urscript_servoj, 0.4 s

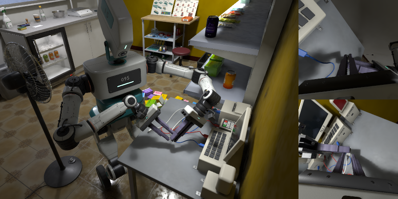R joints 77 28 -79 125 -138 71 125, 472 55 74, 58 50 -64, -20 -68 -71, 28. L joints 81 38 -74 81 -59 77 24, 503 57 78, -14 -69 -71, -21 -68 71, 8. Torso joints 245. Base. Camera 973 -397 745, -69 46 -56, 56 83 -2
servoj([1.3469, 0.4924, -1.3829, 2.1746, -2.4073, 1.2358, 2.1853]) # right
rq_move(200) # right
servoj([1.4201, 0.6614, -1.2946, 1.4122, -1.0350, 1.3369, 0.4185]) # left
rq_move(240) # left
set_torso([0.245])
set_base([0.000, 0.000, 0.0000])

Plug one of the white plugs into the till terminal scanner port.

servoj([1.3418, 0.4878, -1.3860, 2.1662, -2.4152, 1.2291, 2.1830]) # right
rq_move(255) # right
servoj([1.4198, 0.6605, -1.2944, 1.4102, -1.0345, 1.3376, 0.4173]) # left
rq_move(255) # left
